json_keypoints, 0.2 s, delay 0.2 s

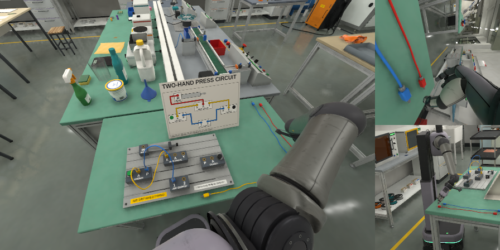R 134 -670 47, -54 13 -83, -24 -97 0, 29, tips 13 11 104, 13 67 105, 5 37 62, -9 34 55. Base. Camera 118 -36 669, 56 -27 -79, -44 -90 0
{"arm": {"points": [199.3, -685.9, 146.2, 139.9, -646.3, 46.7, 128.1, -693.4, 46.8], "thumb": [13.0, 10.9, 104.1], "index": [12.7, 67.4, 105.5], "middle": [5.3, 36.8, 61.9], "ring": [-8.6, 34.0, 55.4]}, "base": [0.0, 0.0, 0.000]}

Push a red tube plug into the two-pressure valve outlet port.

{"arm": {"points": [200.1, -696.2, 115.7, 140.5, -661.0, 15.8, 130.9, -698.0, 15.8], "thumb": [13.0, 18.5, 104.8], "index": [12.7, 59.5, 105.5], "middle": [5.3, 36.8, 61.5], "ring": [-8.6, 34.1, 55.0]}, "base": [0.0, -0.2, 0.000]}
